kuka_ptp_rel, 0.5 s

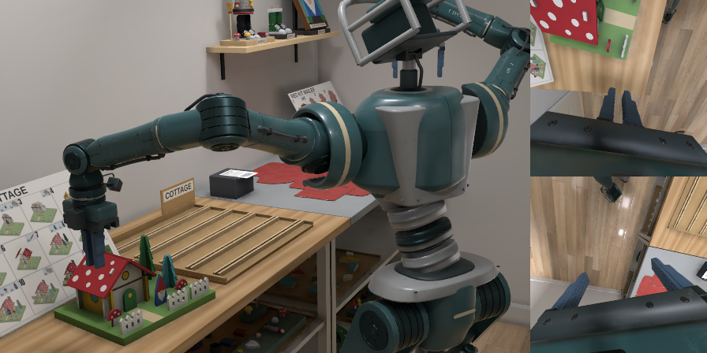R joints 149 59 -112 98 -57 115 -105, 361 -328 1257, 1 0 -100, 58 82 0, 110. L joints 51 123 -73 89 -69 74 -103, 165 677 999, 0 0 -100, -93 -36 1, 14. Torso joints 408. Base. Camera -1140 1046 1510, 83 -49 -26, -51 -86 -3

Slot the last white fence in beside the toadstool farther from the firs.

END
